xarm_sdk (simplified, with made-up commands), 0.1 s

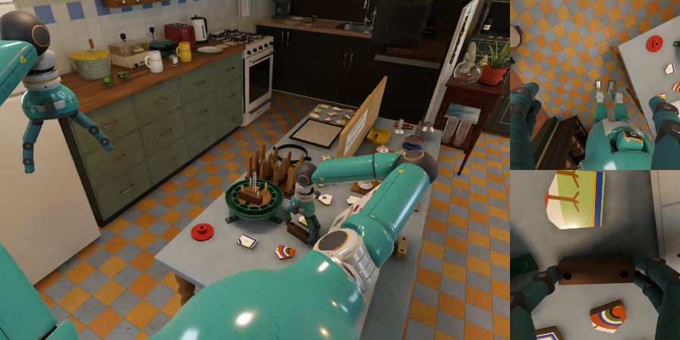R 391 -411 23, 1 0 -100, -97 -25 0, 82, tips 0 -49 146, 12 50 147, -12 50 147. L 486 168 454, 0 0 -100, 0 -100 0, 126, tips 0 75 145, 12 -74 147, -12 -74 147. Base. Camera -195 126 803, 70 -43 -57, -51 -86 1
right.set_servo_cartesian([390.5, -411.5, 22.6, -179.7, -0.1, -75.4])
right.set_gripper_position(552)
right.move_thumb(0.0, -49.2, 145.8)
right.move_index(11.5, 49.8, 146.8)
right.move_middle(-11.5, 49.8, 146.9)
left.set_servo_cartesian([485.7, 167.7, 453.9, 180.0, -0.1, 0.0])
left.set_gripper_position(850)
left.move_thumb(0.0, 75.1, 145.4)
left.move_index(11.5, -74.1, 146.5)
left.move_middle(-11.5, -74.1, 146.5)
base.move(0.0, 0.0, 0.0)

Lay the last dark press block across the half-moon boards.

right.set_servo_cartesian([390.5, -411.5, 28.6, -179.7, -0.1, -75.4])
right.set_gripper_position(452)
right.move_thumb(0.0, -26.7, 143.3)
right.move_index(11.5, 31.3, 145.8)
right.move_middle(-11.5, 31.8, 145.9)
left.set_servo_cartesian([485.5, 167.9, 454.1, 180.0, -0.1, 0.0])
base.move(0.0, 0.1, 0.0)
